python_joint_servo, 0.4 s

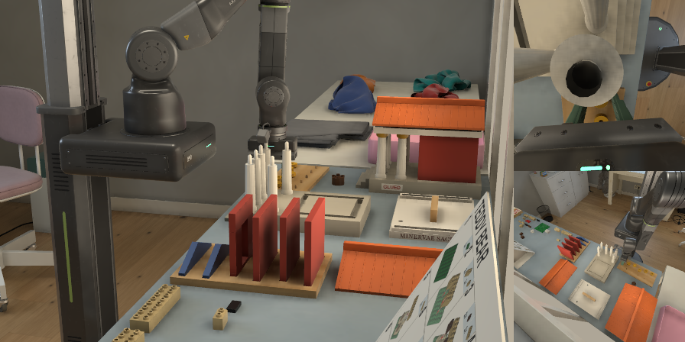R joints -24 59 124 5 -3 104, 334 52 24, 0 -1 -100, -100 -9 0, 44. Torso joints 541. Base. Camera 757 -1552 521, -27 93 -27, 96 27 -1
arm.servo_j([-0.425, 1.035, 2.155, 0.096, -0.048, 1.809])
arm.gripper.move(0.044)
torso.move(0.541)
base.move(0.000, 0.000, 0.000)

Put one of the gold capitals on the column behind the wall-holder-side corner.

arm.servo_j([-0.428, 1.034, 2.152, 0.153, -0.050, 1.755])
arm.gripper.move(0.000)
